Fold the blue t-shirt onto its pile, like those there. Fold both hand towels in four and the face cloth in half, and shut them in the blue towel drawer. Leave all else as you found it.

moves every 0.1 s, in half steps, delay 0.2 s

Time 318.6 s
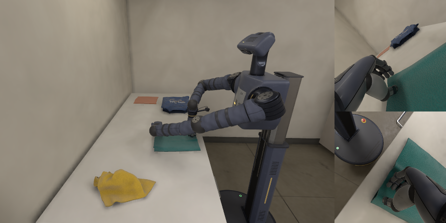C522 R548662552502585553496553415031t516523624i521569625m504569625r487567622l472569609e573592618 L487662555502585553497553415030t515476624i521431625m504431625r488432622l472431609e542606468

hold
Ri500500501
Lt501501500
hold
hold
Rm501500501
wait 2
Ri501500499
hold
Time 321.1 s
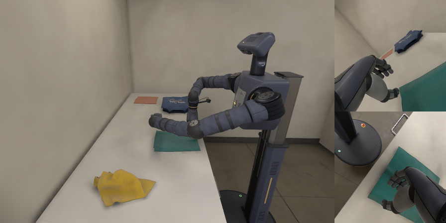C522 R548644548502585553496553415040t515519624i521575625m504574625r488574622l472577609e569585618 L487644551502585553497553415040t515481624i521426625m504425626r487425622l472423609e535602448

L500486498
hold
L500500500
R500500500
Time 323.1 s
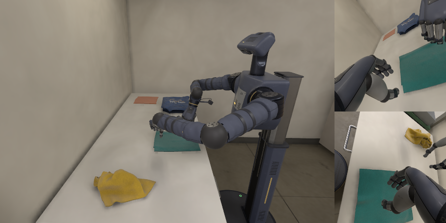C522 R538636522504596527445525420040t515519624i521575625m504574625r488574622l472577609e558591607 L490630488500596528521528406040t515481624i521426625m504425626r487425622l472423609e543577390

R486496463489524508500 L505488414488490496500e537478455
R484496463491528507500 L509488418490488498500e542474454
R482496463493532505500e470512457 L510490421492486499500e543476456
R482496463493532503500 L510490421492486497500
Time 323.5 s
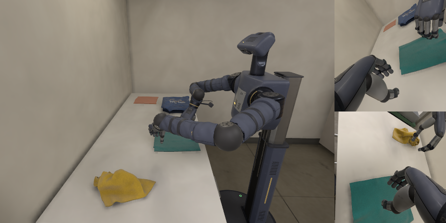C522 R534635513501598519430515430040t515519624i521575625m504574625r488574622l472577609e554594600 L491627469500598520529519406040t515481624i521426625m504425626r487425622l472423609e552572379

R482494461493532505500 L508488422490486496500
R484498461493534505500 L510490423490486498500
R484496463493534505500 L512490423492486499500
R481496465493532503500 L510490421492486499500
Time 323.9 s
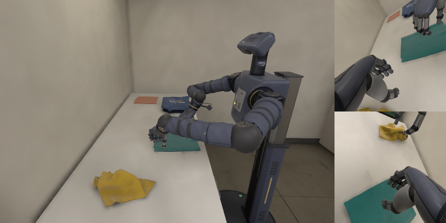C522 R531634506503599514416510446040t515519624i521575625m504574625r488574622l472577609e549597593 L493625453500599515538514409040t515481624i521426625m504425626r487425622l472423609e559570373

R482496463493532503500 L510490423492486499500
R484496461493532505500 L510490423492486499500
R484496461493532505500 L510490423490486498500
R484498463493534505500e484508445 L510488423490486498500e542488480
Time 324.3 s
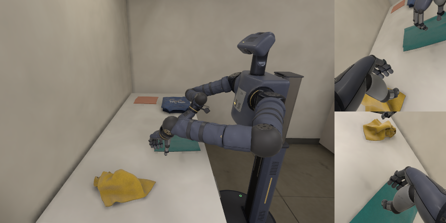C522 R526633496503600508404505471040t515519624i521575625m504574625r488574622l472577609e544601578 L495623434499600509549508413040t515481624i521426625m504425626r487425622l472423609e573568365

R482496463493534505500e482498445 L510488423492486499500
R482496463493532503500e480484446 L510490423492486497500
R486498472493524503500e486484461 L508494438494488497500
R494498487498512502500 L503496470496494499500
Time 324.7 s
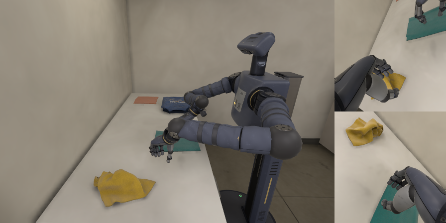C522 R523633489501600502400501493040t515519624i521575625m504574625r488574622l472577609e541602569 L497621419499600503557503418040t515481624i521426625m504425626r487425622l472423609e580567361

hold
hold
R500500502
hold
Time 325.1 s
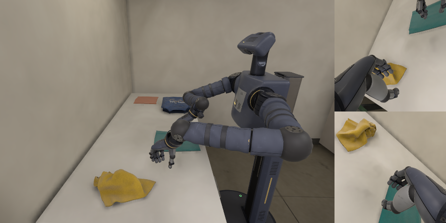C522 R521632485500600500400500504040t515519624i521575625m504574625r488574622l472577609e539600563 L498620411500600500562500421040t515481624i521426625m504425626r487425622l472423609e584567360

hold
R500500498
hold
hold
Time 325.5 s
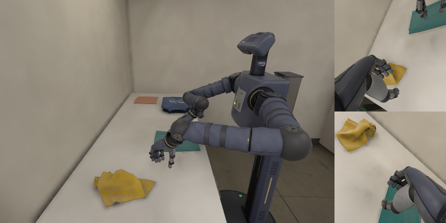C522 R521632485500600500400500504040t515519624i521575625m504574625r488574622l472577609e539600563 L498620411500600500561500421040t515481624i521426625m504425626r487425622l472423609e584567360

hold
B500500501
B500500508
B500500522
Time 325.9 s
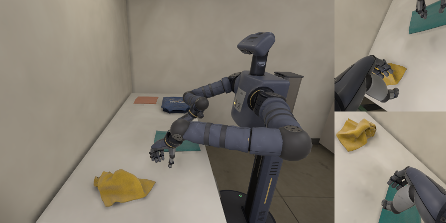C522 R521632485500600500400500504040t515519624i521575625m504574625r488574622l472577609e539600563 L498620411500600500561500421040t515481624i521426625m504425626r487425622l472423609e584567360

L502500498 B500500538
R501498496 L503500494 B500500551
L503500495 B500500562
L503500497 B500500569
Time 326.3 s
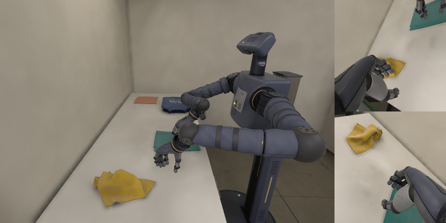C522 R522632474500600500400500494040t515519624i521575625m504574625r488574622l472577609e533600554 L507620398500600500569500428040t515481624i521426625m504425626r487425622l472423609e597567356

B500500572
R500500500 B500500571
B500500567
B500500559
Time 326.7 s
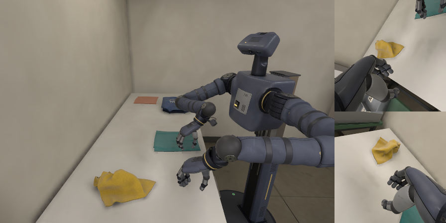C522 R529632452500600500404500473040t515519624i521575625m504574625r488574622l472577609e522600532 L530620374500600500583500444040t515481624i521426625m504425626r487425622l472423609e627567352

B500500548
R501500503 B500500535
R499500504 L498500503 B500500520
L497500505 B503500506
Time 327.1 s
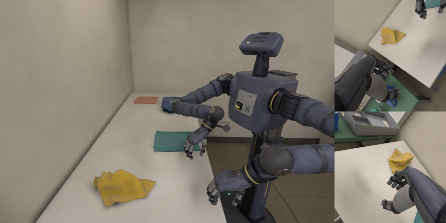C522 R536632437500600501409500459040t515519624i521575625m504574625r488574622l472577609e518600515 L549620361500600500590500457040t515481624i521426625m504425626r487425622l472423609e648567354

R498500503 L495498504 B513500500
L494500501 B527500499
B541500500
B552500500
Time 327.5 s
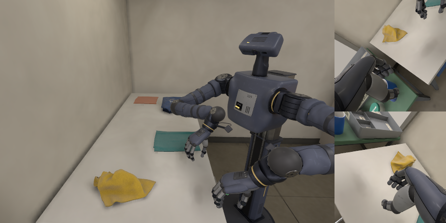C522 R533632435500600500409500458040t515519624i521575625m504574625r488574622l472577609e512600512 L547619359500600500591500458040t515481624i521426625m504425626r487425622l472423609e645567351

B558500500
B559500500
B555500500
B547500501
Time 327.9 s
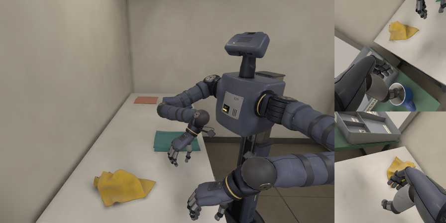C522 R510632424500600500409500458040t515519624i521575625m504574625r488574622l472577609e491600502 L524620348500600500591500458040t515481624i521426625m504425626r487425622l472423609e623567342

B535500501
B520500500
B507500497
B500500487
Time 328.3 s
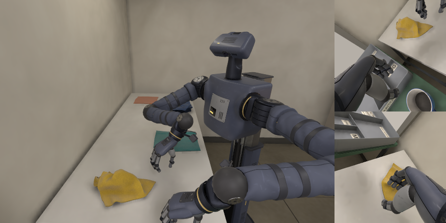C522 R495633417501600501409501458040t515519624i521575625m504574625r488574622l472577609e477600496 L509621341501600500591499458040t515481624i521426625m504425626r487425622l472423609e609567335

B499500471
R498500503 L497500505 B499500455
L491502503 B500500442
R493502503498502499500 B500500434
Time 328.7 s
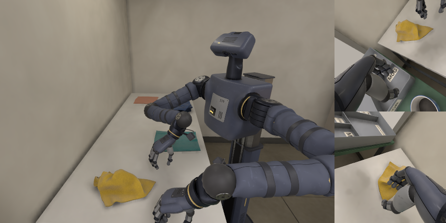C522 R493632425500600500406500465040t515519624i521575625m504574625r488574622l472577609e479600504 L501620348500600500587500451040t515481624i521426625m504425626r487425622l472423609e598567334

L499498502 B500500430
B500500430
B500500434
L500500500 B500500441
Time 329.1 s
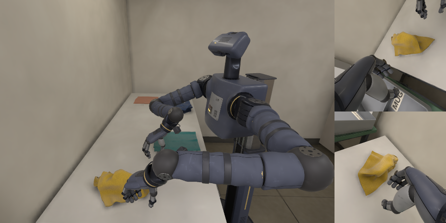C522 R484632443500600500402500483040t515519624i521575625m504574625r488574622l472577609e484600521 L478620366500600500577500436040t515481624i521426625m504425626r487425622l472423609e577567334

B500500453
B500500467
L503498497 B500500483
R503498496
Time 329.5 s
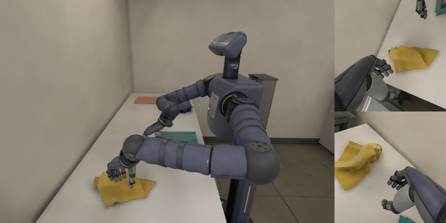C522 R480632461500600499400500499040t515519624i521575625m504574625r488574622l472577609e494600539 L462620386500600500566500425040t515481624i521426625m504425626r487425622l472423609e552567339

L503500494
hold
R500500500
R500500500500498500500
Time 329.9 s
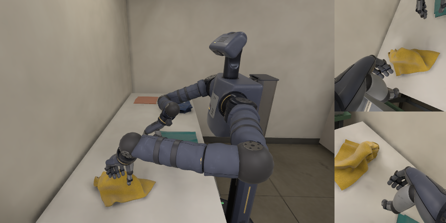C522 R481632462500600500400500501040t515519624i521575625m504574625r488574622l472577609e496600541 L461620387500600500564500424040t515481624i521426625m504425626r487425622l472423609e548567340

hold
hold
R499512475500508500500t500503500i500497501m500497500r500497500l500497500e491486472 L483520513500506500500t500499500m500501500r500503500l500503500
R496524450500516500500t501508499i500497500m500498500e485472442 L464538530500514500500t500491498i500504499m500503499
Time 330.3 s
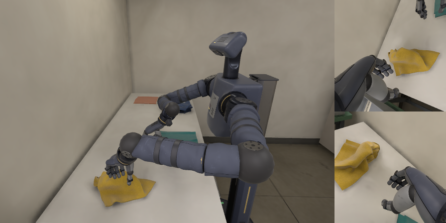C522 R480632462500600500400500500040t515519624i521575625m504574625r488574622l472577609e496600541 L461620387500600500564500424040t515481624i521426625m504425626r487425622l472423609e548567340

R492528439500520500500t500502500i500498500m500498500e488472428 L455548534500518500500t500497500i500503500m500503500
R491530441500520500500t501507498i500496499m500498499 L455548534500516500500t500491498i500504499m500503499
R495530442500520500500t500498500i500499500m500499500 L459546535500516500500t500502501i500500501m500501500
R499528445500520500500 L460544535500516502500t500494499i500502500m500502500
